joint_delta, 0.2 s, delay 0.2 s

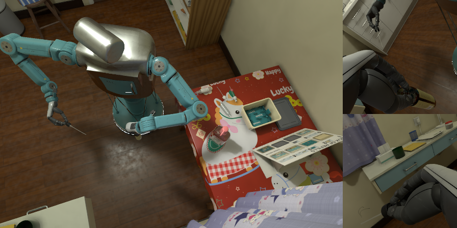R joints 27 98 -73 133 -78 -35 -144, 397 -283 846, 38 82 -43, 91 -42 1, 4, tips 16 35 124, 22 54 126, 4 55 125. L joints 67 52 -53 125 91 -79 -25, 399 148 882, 0 8 -100, 0 100 8, 11, tips 15 -31 124, 21 -56 126, 4 -58 125. Torso joints 210. Base. Camera 740 368 2061, -38 -3 -93, -15 99 3

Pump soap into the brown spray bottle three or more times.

R501498502499503503499496t500514496i499492497m501493496 L500498499496501499498489t501492498i500505498m500501500 B424484523
